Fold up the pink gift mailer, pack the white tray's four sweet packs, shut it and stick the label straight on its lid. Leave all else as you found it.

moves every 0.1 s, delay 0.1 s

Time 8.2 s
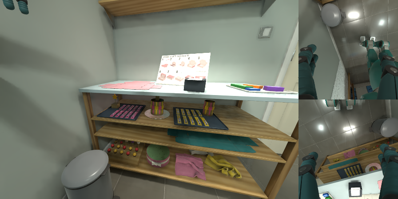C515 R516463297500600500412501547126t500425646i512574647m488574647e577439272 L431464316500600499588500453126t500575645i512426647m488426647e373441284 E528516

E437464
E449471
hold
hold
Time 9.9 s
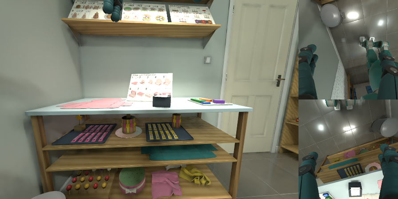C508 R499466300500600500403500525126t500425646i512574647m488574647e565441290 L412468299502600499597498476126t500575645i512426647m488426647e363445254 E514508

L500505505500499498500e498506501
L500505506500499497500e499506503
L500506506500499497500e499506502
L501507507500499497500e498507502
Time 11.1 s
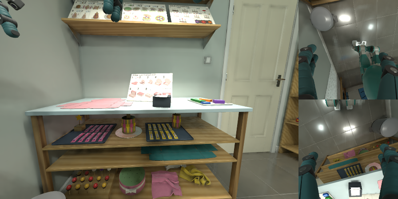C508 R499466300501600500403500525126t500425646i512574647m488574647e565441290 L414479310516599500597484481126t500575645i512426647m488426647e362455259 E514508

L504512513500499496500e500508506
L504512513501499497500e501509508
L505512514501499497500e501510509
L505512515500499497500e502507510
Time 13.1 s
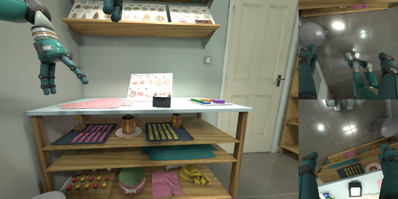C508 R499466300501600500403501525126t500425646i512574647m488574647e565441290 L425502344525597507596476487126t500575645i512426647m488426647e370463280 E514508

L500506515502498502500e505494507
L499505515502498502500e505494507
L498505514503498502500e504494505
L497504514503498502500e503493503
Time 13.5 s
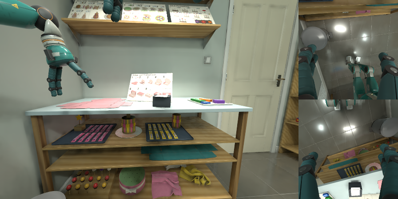C508 R499466300501600500403501525126t500425646i512574647m488574647e565441290 L425505351522597510597479490126t500575645i512426647m488426647e372461283 E514508

L495504513503498502500e503493503
L495502513503498502500e503494503
L495503511502498502500e503495503
L495502511502498502500e503493502
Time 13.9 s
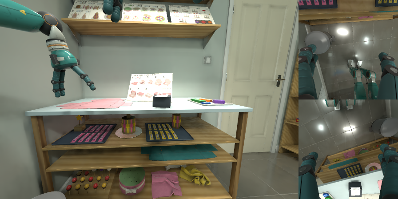C508 R499467300501600500403501525126t500425646i512574647m488574647e565442290 L423506357519597515598482492126t500575645i512426647m488426647e373459285 E514508

L494502510503499503500e503493502
L493501510503499503500e502494501
L493501509502498502500e502494501
L493501509503498502500e501495500
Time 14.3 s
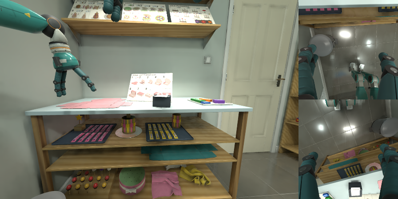C508 R499466300501600500403501525126t500425646i512574647m488574647e565441290 L420507361515597518599486493126t500575645i512426647m488426647e374456286 E514508

L492501508503498502500e501496500
L492500507502498502500e501495499
L493500506502498502500e501495499
L493500505e501496500
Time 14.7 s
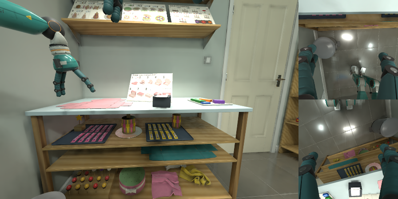C508 R499466300501600500403501525126t500425646i512574647m488574647e565442290 L417507364512597522599489496126t500575645i512426647m488426647e375454286 E514508

L493500505502499501500e501496500
L494500505502499501500e501497500
L495500504501498502500e501497500
L495500504
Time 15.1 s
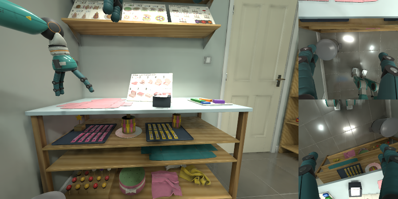C508 R499466300501600500403501525126t500425646i512574647m488574647e565441290 L414507367510596525600491497126t500575645i512426647m488426647e375452286 E514508

L496500503501499501500
L496501502
L497500502501500501500
L497499502501500501500
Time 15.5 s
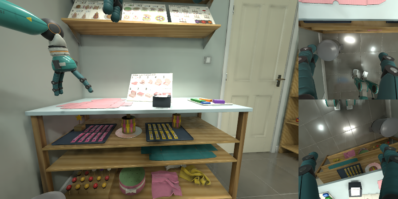C508 R499466300501600500403501525126t500425646i512574647m488574647e565442290 L412508368508596526600492499126t500575645i512426647m488426647e375452286 E514508

hold
L499500500
hold
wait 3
R498502502500501501500
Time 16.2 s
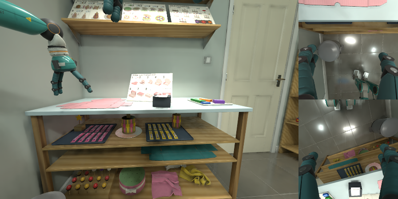C508 R499466300501600500403501525126t500425646i512574647m488574647e565442290 L412507368507596526600493499126t500575645i512426647m488426647e375452285 E514508

R496504505501502503500
R493507508501503505500
R491509510501504506500
R489512513502505507500
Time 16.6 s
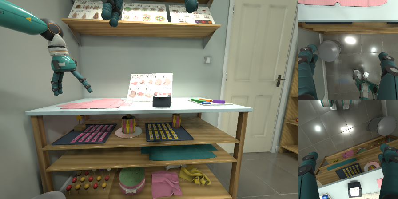C508 R496469303494600501404494529126t500425646i512574647m488574647e565444291 L412507368507596526600493499126t500575645i512426647m488426647e375452285 E514508

R487514516502506509500
R485516519503507511500
R483517522503508512500 L500500501
R482518524504508513500
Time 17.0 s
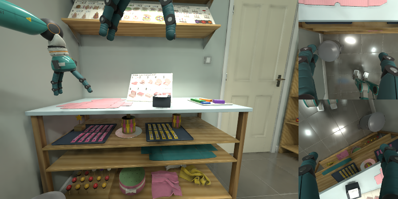C508 R490476311480598506410479538126t500425646i512574647m488574647e567451292 L412507368507596526600493499126t500575645i512426647m488426647e375452286 E514508

R480519527504509515500
R480520529504510516500
R480520531505510517500e509524502
R481519532506510518500
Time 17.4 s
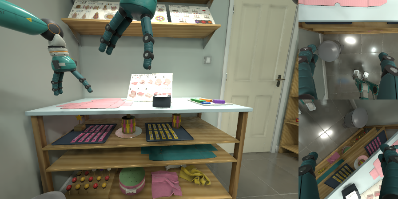C508 R481484324460590516423458548126t500425646i512574647m488574647e569461294 L412507368507596526600493499126t500575645i512426647m488426647e375452286 E514508

R482518533507510519500
R482517534508510520500 L500500500500499500500
R483513536509510521500e510531498
R486507537511509521500e509529497
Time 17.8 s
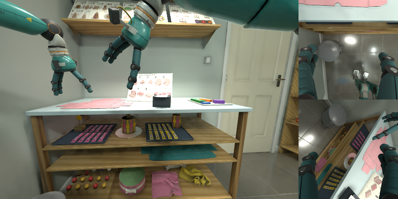C508 R473490337443576531443436552126t500425646i512574647m488574647e571471294 L412507368507596526600493499126t500575645i512426647m488426647e375452286 E514508

R488498537515508521500e508527496
R490487535519507521500e506524496
R492476532523505521500e506520496
R494467527526503520500e504517497
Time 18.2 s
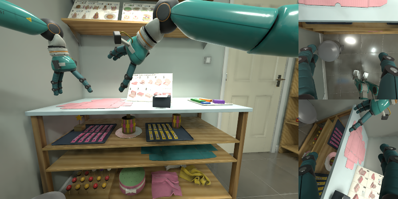C508 R468486355427541554475410534126t500425646i512574647m488574647e575484292 L412508368507596526600493499126t500575645i512426647m488426647e375452286 E514508

R495461518528500518500e504514497
R495460508529497516500e503513497
R495462496530493514500e503514496
R494467485530490512500e502514496
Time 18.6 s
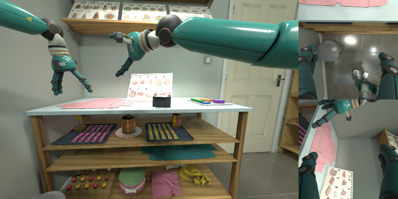C508 R465468359419499559497400494126t500425646i512574647m488574647e576489291 L412507368507596526600493499126t500575645i512426647m488426647e375452286 E514508

R493473475530487509500e502513496
R490482466530485504500
R488489460532484499500e499508499
R485496456536484495500 Le501496499
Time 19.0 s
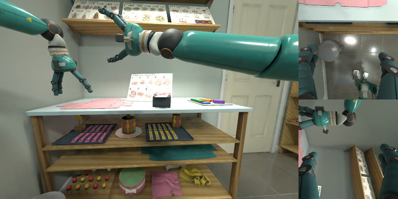C508 R461459345410471533509413451126t500425646i512574647m488574647e577493290 L412507368507596526600493499126t500575645i512426647m488426647e375452286 E514508

R483504456539484490500
R481509457542486487500e492491504 L500499500
R482517461543487484500e490489505
R484525466543487482500e489486506
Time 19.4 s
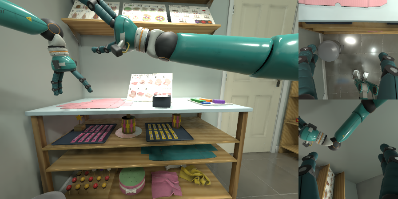C508 R453463326402481497512454412126t500425646i512574647m488574647e573491291 L412508368507596526600493499126t500575645i512426647m488426647e375451285 E514508

R488531473542488481500e489484506
R492538480541488480500e489484505
R497541488539488478500e488484505
R503543496537488477500e490484504
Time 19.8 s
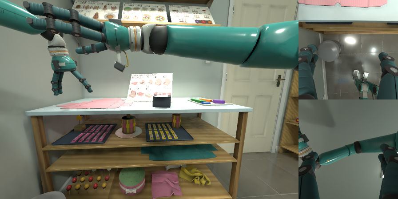C508 R449479316404518478523508403126t500425646i512574647m488574647e569485294 L412507368507596526600493500126t500575645i512426647m488426647e375451285 E514508

R509543504534489477500e490484504
R513540511531490476500e490484503
R517536516529491476500e489485503
R521532520527491476500e491486502
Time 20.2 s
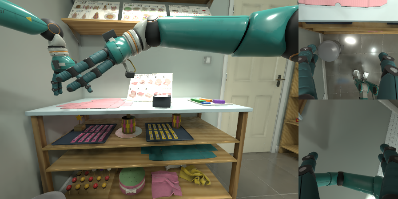C508 R455498320421559483546538420126t500425646i512574647m488574647e565479295 L412507368507596526600493500126t500575645i512426647m488426647e375451285 E514508

R523527523524493476500e490487502
R525521525522494477500e490488502
R526515525520495478500e492488501
R527511526518496479500e492489501
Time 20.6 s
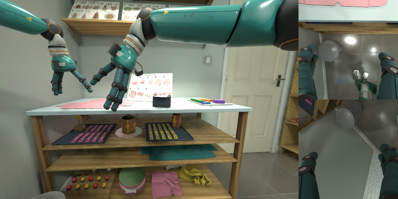C508 R466508331447585500567542440126t500425646i512574647m488574647e561474296 L412507368507596526600493499126t500575645i512426647m488426647e375451285 E514508

R526507524516498481500e493490501
R524503522514498482500e495490500
R522500520512499484500e495492500
R520498518510500485500e494494500
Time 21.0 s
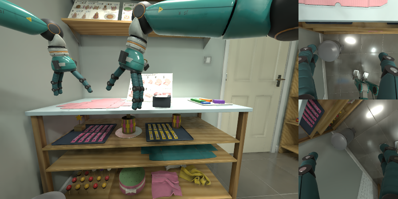C508 R478510341471594518580534450126t500425646i512574647m488574647e559470296 L412508368507596526600493499126t500575645i512426647m488426647e375451286 E514508

R518496516509500487500e495494500
R516496513507500489500e495495500
R513496510506500491500e496496500
R509497507505500494500e499497500
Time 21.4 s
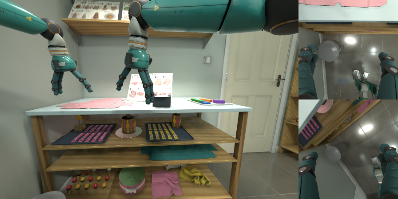C508 R484508346485595527584526453126t500425646i512574647m488574647e557468296 L412507368507596527600493499126t500575645i512426647m488426647e375451285 E514508

R506498505503500496500e499498500
R504498503
hold
hold
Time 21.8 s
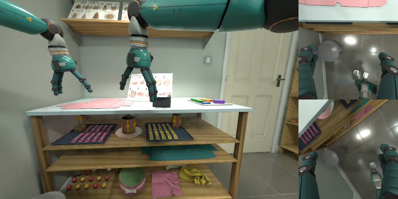C508 R487507348490595531586524454126t500425646i512574647m488574647e557467296 L412507368507596526600493499126t500575645i512426647m488426647e375451285 E514508

hold
B501500500
B506501503
B515502506
B525504510
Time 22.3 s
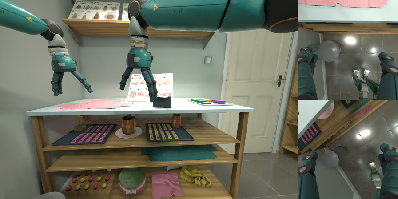C507 R487507348490595531586524454126t500425646i512574647m488574647e557468296 L412507368507596527600493499126t500575645i512426647m488426647e375451286 E514508

B534506514
B542508517
B550509520
B556510523
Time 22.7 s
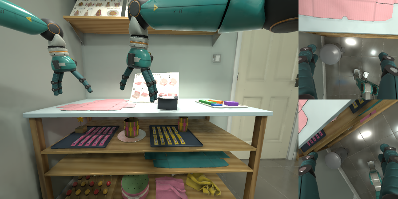C507 R487507348490595531586524454126t500425646i512574647m488574647e557467296 L412507368507596527600493499126t500575645i512426647m488426647e375451286 E514508

B561510525
B565511527
B567512528
B568513528
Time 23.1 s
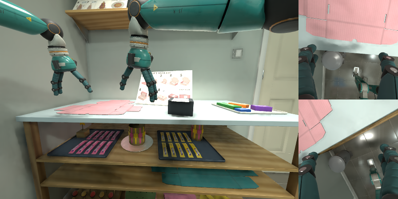C508 R487507348490595531586524454126t500425646i512574647m488574647e557467296 L412507368507596526600493499126t500575645i512426647m488426647e375451285 E514508

B568513528
B567512528
B564511527
B560511525
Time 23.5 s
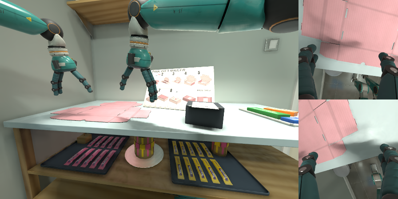C508 R487508348490595530586524454126t500425646i512574647m488574647e557467295 L412508368507596526600493499126t500575645i512426647m488426647e375451285 E514508

B555510522
B549508519
B541507517
B533506514
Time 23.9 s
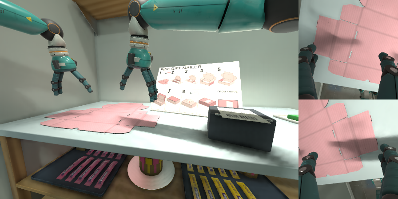C508 R487508348490595530586524454126t500425646i512574647m488574647e557467295 L412508368507596526600493499126t500575645i512426647m488426647e375451285 E514508

B524504510
B515502506
hold
hold
